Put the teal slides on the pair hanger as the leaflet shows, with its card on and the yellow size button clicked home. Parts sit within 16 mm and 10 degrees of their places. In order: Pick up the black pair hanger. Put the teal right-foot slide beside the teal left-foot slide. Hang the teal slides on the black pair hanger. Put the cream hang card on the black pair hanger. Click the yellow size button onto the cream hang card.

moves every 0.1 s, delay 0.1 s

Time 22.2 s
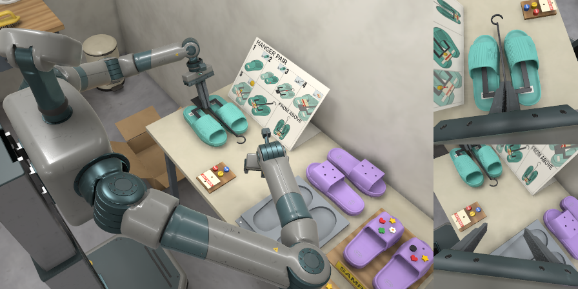C550 R540763441504590544600499492104e544698327 L490784541524592468420500440005e392735541

L511504485
L505503492
hold
hold
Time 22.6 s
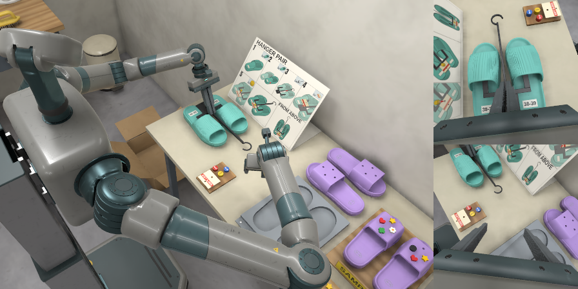C550 R540762441504590544600499492104e544698327 L495786535524592468420500440005e396736539

hold
L499499500500500500510
L499499500500500500508
L498498500
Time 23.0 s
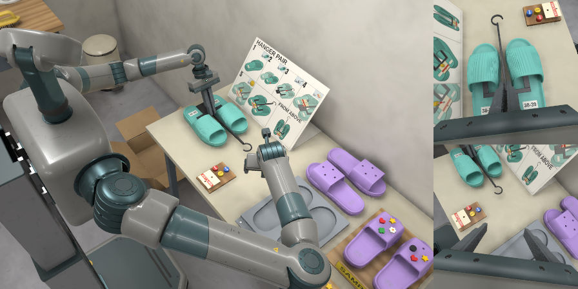C550 R540762441504590544600499492104e544698327 L495786535524592468420500440015e396737539

L497492502
L495482505
L492466509e500488508
L489455509500498500540e498485510
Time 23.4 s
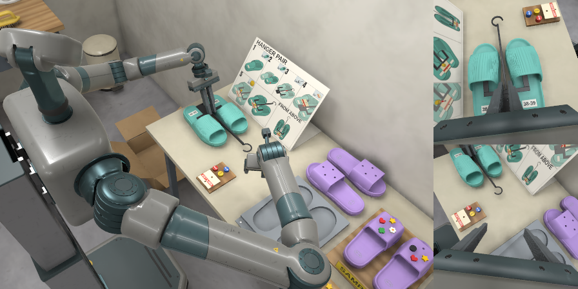C550 R540763441504590544600499492104e544698327 L494782536524592468420500440013e395734541

L489458495500492500540
L491469478500485500540
L495484462500480500533
L497493455500478500500
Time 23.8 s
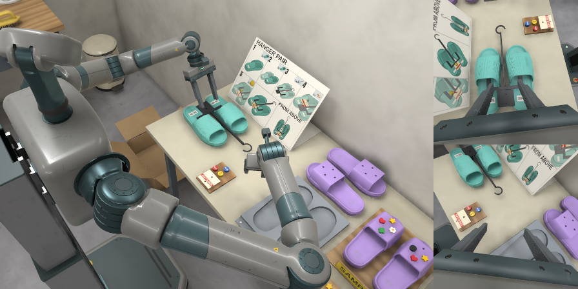C550 R540762441504590544600499492104e544698327 L491770535527592471426500433070e392733543

L499499452499477500500
L499501451499477500500
L499502452499477500500
L498501452499477500500
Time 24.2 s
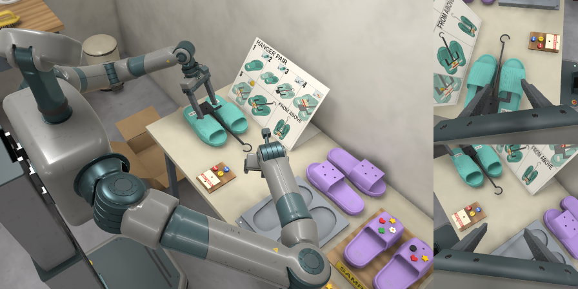C550 R540762441504590544600499492104e544698327 L491769519534592479446500416086e389739539

L498501452499477500500e512526477
L498500452499477500500e517525475
L497501452500477500500e519517480
L497501452500477500500e522506488
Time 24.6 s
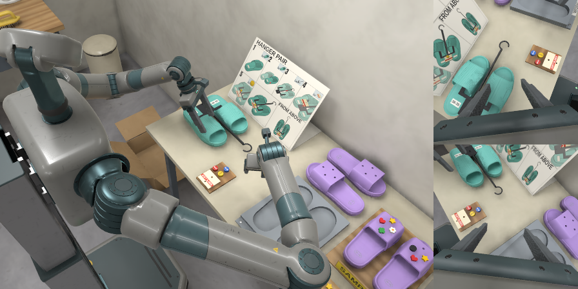C550 R540763441504590544600499492104e544698327 L490770502538592489472500404086e393747532

L497501453500477500500e526498493
L497501453499477500500e531496493
L497501453499477500500e537494490
L497502452499477500500e541495486
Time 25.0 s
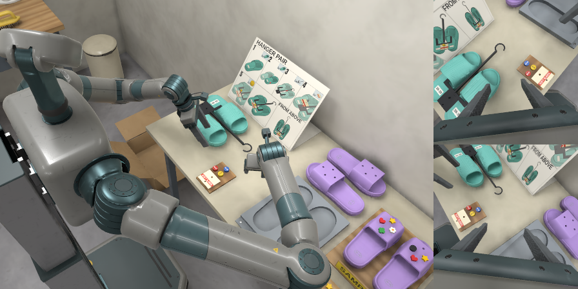C550 R540763441504590544600499492104e544698327 L490770486540592500499500400086e401748528

L496501452500477500500e546494481
L496501453500477500500e549493477
L496501453500477500500e551491474
L496502453499477500500e556479478
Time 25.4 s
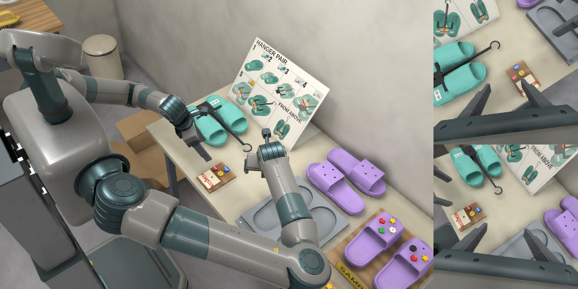C550 R540762441504590544600499492104e544698327 L489771470539592511527500404086e416747522

L498507454499477500500e559469479
L500513459500478500500e555466481
L504525473500483501500e540470487
L507532487499489500500e523476497
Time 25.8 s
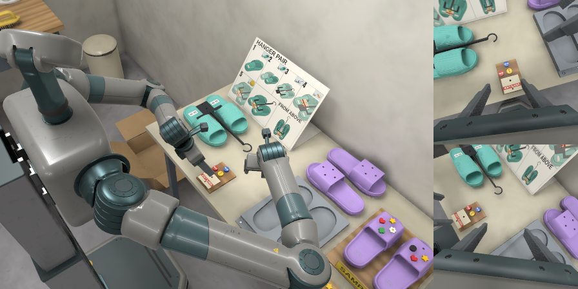C550 R540763441504590544600499492104e544698327 L489774454535591521552500415086e436738514

L508531499e511479507
L506523503499498500500e507481509
L503512504e504486507
Le502492504
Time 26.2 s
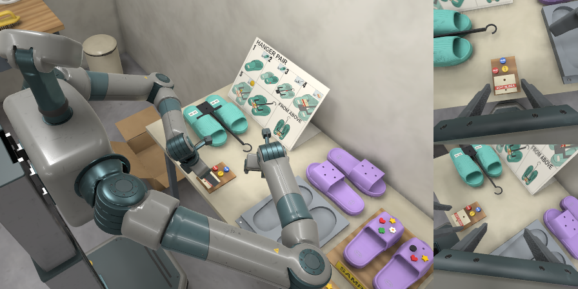C550 R540763441504590544600499492104e544698327 L492784451533591525561500420086e443731514

L499501500
hold
hold
hold
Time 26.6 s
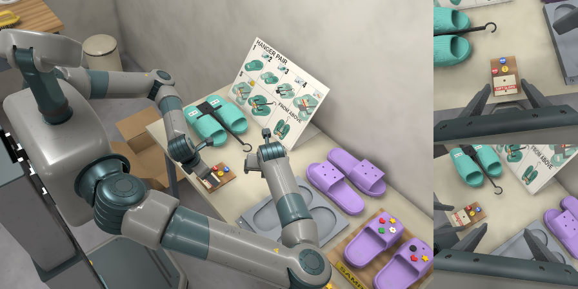C550 R540763441504590544600499492104e544698327 L492785451532591524560500420086e443729514

L499499500
hold
L499499501
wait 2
L499505503e501493505
L500511505e503487507
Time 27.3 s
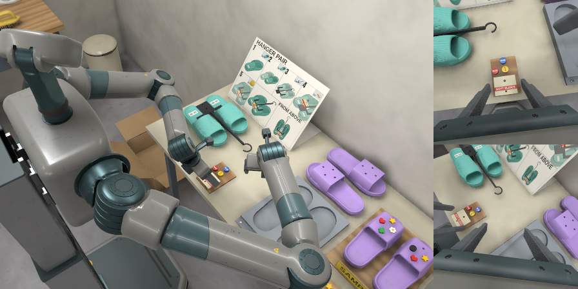C550 R540763441504590544600499492104e544698327 L492785451532592524560500420086e443729515

L502514506e504485508
L503513505e503488506
L502508503
hold
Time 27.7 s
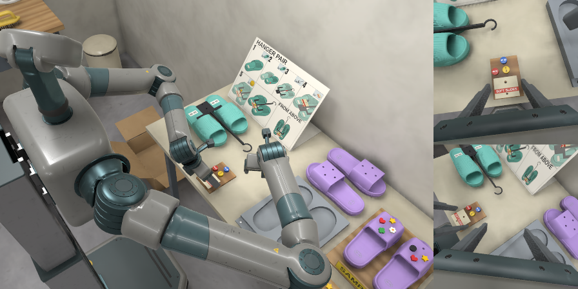C550 R540763441504590544600499492104e544698327 L493790453532591524560500420086e444725516

hold
hold
L499499500499500500478
hold
hold
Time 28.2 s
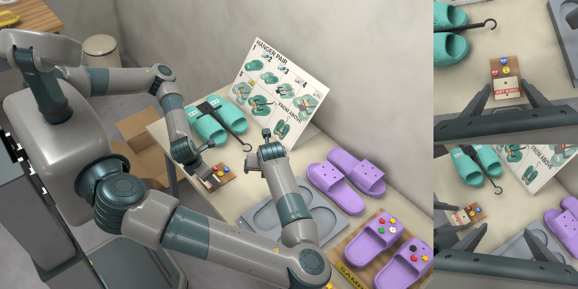C550 R540763441504590544600499492104e544698327 L494791453532592524560500420069e444724517

hold
hold
L498500500500500500494
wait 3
L499491500
L499480501500501500500e510478504
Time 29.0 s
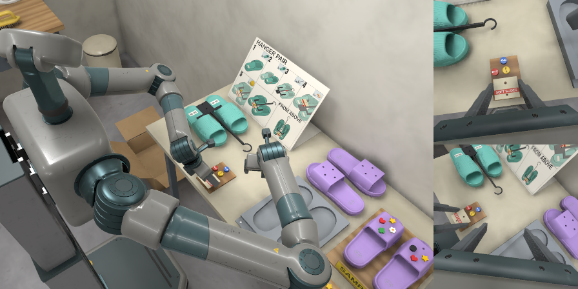C550 R540763441504590544600499492104e544698327 L494791453532592524560499420069e444724517

L499463505500503500500e513460511
L498453512500506500500e508452519
L498455525500511500500e491454533
L497466537500517500500
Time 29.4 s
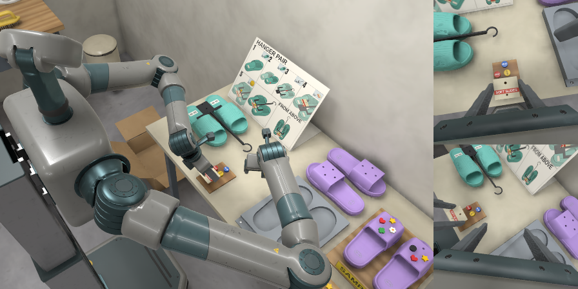C550 R540763441504590544600499492104e544698327 L494779455533592522557499418069e446710523

L497481546500522500500e455472551
L497492549500524500500e446480550
L497497549500524500500
L497499548500524500500
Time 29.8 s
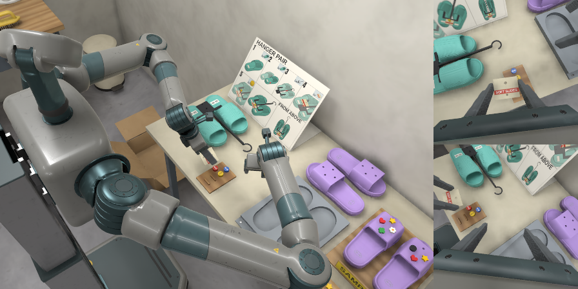C550 R540762441504590544600499492104e544698327 L493772469537592515538500407069e435703536

L497499548500524499500
R497500500500500500460 L496499548500524499500
R490501502499500500460 L496499549500523499500
R481504505498500500460e503502513 L496499549500523500500e452476523
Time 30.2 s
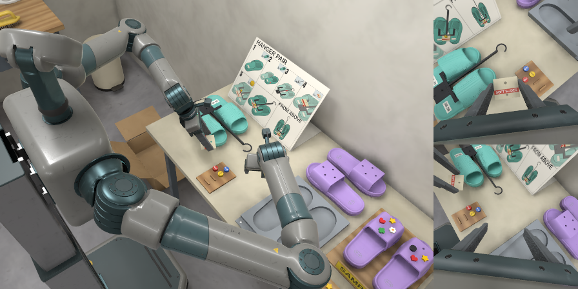C550 R540763441504590544600499492087e544698326 L492772485540592504509500400069e415696550

R465508510497499500467e505507523 L496499548500524500500e456476518
R452512514497499500500e505512533 L495499548500524500500e462477514
R441515517496500500500e505519543 L495499548500524500500
R437517518496500501500e503522549 L495499548500524500500
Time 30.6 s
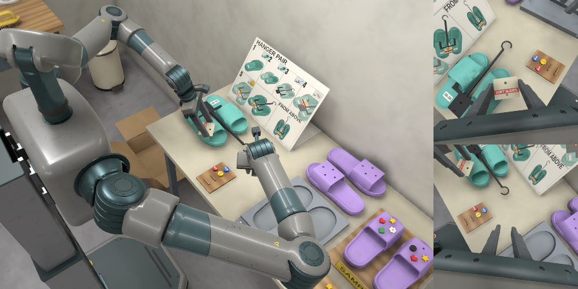C550 R530765444504591541600499492030e546700333 L491772502539592492481500402069e399688556

R438522519496500501500 L496498548500524499500
R444527520496500501500 L495498548500524499500
R459534520 L495499548500524499500
R475537519498500500500 L495499548501524500500
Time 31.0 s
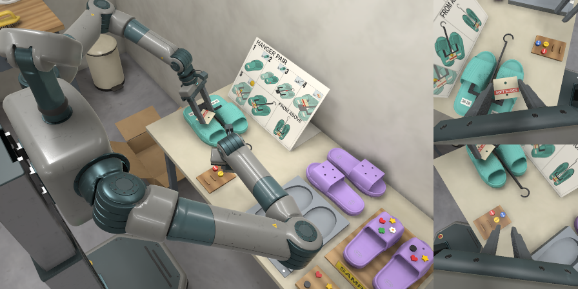C550 R509773450503593537600500492030e546709350 L490772519536591481454499411069e389683559

R490534514 L495501547501524500500
R497525509 L495503546501523500500
R500514504 L495510540501521500500
L496518533501517500500
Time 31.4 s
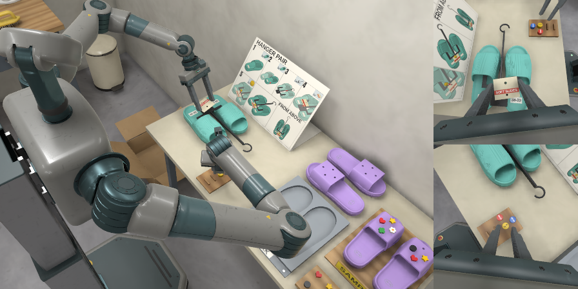C550 R503784456503594535600500492030e543718359 L488773536529591472431499427069e387685559

L497522520501511500500
L499520510
L499513502
hold
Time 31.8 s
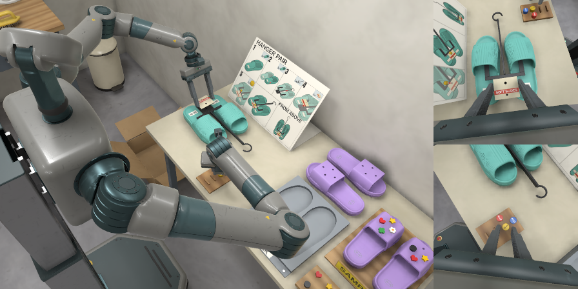C550 R503786457503594535600500492030e542719359 L487780545524591468421500439069e390690558

hold
L500499499500501500500
hold
hold
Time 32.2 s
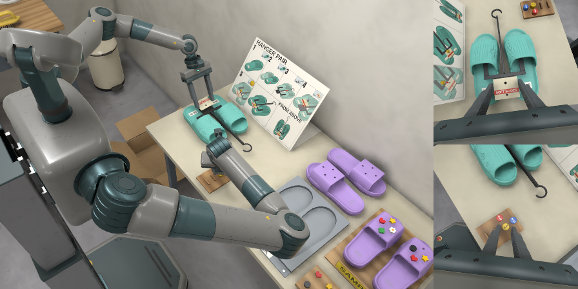C550 R503786456503594535600500492030e542719359 L487782545524592468420500439069e390691558

hold
L499498499
hold
L499498499
L499498498
hold
R500499498
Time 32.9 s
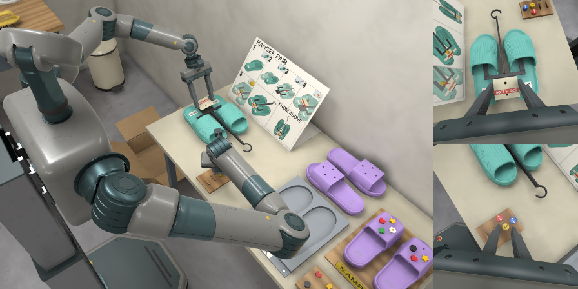C550 R503786456503594535600500492030e542719359 L487781545524592468420500440069e390691558

Re502496500
hold
hold
hold
